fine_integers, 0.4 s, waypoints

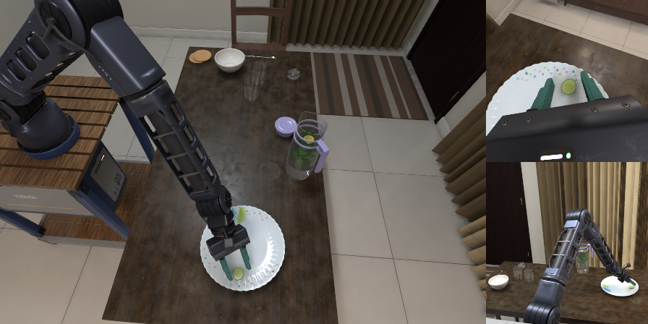R 880 -489 56, 35 -62 -70, -82 -57 10, 51. Camera 906 -656 878, -4 55 -83, 100 8 0
87965,-48881,5628,22865,-11302,8806,5130

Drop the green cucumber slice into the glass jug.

87962,-48861,4048,22864,-11302,8803,5130
